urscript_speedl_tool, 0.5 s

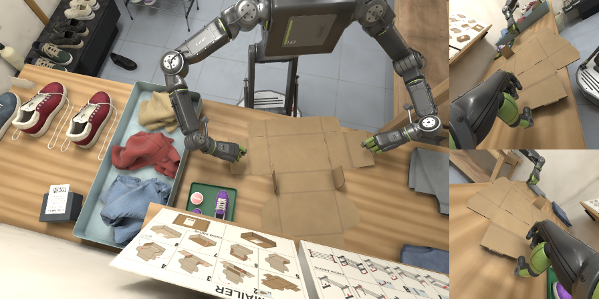R 26 1029 351, 22 98 -3, 97 -22 -7, 27, tips 16 18 107, 16 76 107, 6 44 74, -10 41 66, -21 39 60. L 610 1030 390, -20 98 -4, 96 20 20, 27, tips 16 -17 107, 16 -76 107, 6 -43 75, -10 -40 66, -22 -39 60. Base. Camera 1078, -1 94 34, 100 1 0

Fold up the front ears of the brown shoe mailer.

speedl(in_tool([0.094, -0.001, -0.017, 0.04, 0.01, 0.02]), a=5) # right
rq_move(181) # right
set_thumb([0.000, 0.000, 0.000]) # right
set_index([0.000, 0.000, 0.000]) # right
set_middle([0.000, 0.000, 0.000]) # right
set_ring([0.000, 0.000, 0.000]) # right
set_little([0.000, 0.000, 0.000]) # right
speedl(in_tool([0.096, 0.008, -0.021, -0.04, 0.00, -0.02]), a=5) # left
rq_move(182) # left
set_thumb([0.000, 0.000, 0.000]) # left
set_index([0.000, 0.000, 0.000]) # left
set_middle([0.000, 0.000, 0.000]) # left
set_ring([0.000, 0.000, 0.000]) # left
set_little([0.000, 0.000, 0.000]) # left
set_base([0.000, 0.000, 0.000])
